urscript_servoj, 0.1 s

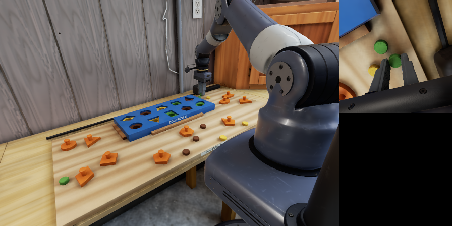R joints 25 70 43 0 67 -105, 634 -261 45, 0 1 -100, 99 -16 0, 21. Torso joints 474. Base. Camera -75 392 372, 78 -47 -42, -54 -84 -6
servoj([0.4283, 1.2288, 0.7465, 0.0050, 1.1681, -1.8376])
rq_move(205)
set_torso([0.474])
set_base([0.000, 0.000, 0.0000])

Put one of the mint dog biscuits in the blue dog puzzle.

servoj([0.3987, 1.1516, 0.8212, 0.0048, 1.1718, -1.8297])
rq_move(211)
set_base([0.000, 0.000, 0.0003])
